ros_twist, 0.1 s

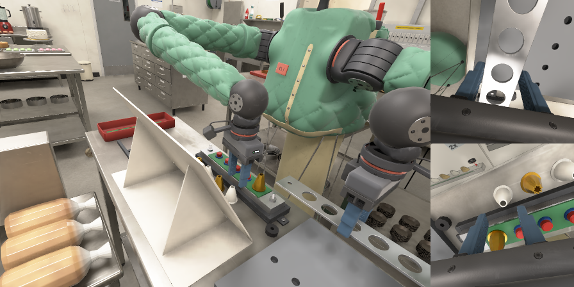R 560 238 921, 0 0 -100, -10 -100 0, 44. L 490 497 963, 0 0 -100, 100 5 0, 52. Camera 889 602 1273, -50 -73 -47, -84 53 7

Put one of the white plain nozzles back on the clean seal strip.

right_twist: {linear: {x: 0.022, y: -0.013, z: -0.005}, angular: {x: 0.00, y: 0.02, z: 0.36}}
right_gripper: {position: 0.044}
left_twist: {linear: {x: -0.004, y: -0.001, z: 0.002}, angular: {x: 0.00, y: 0.00, z: 0.00}}
left_gripper: {position: 0.042}
